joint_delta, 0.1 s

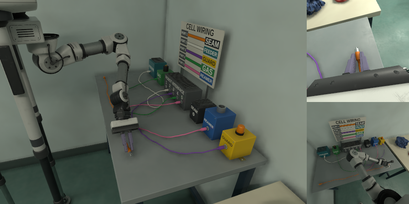R joints -10 99 119 130 139 21 -49, 435 -416 37, -15 -70 -69, -98 21 1, 13. Torso joints 686. Base. Camera 190 -971 583, 48 74 -48, 85 -53 3

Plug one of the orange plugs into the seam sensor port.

R474524430545464576450487 B500500500
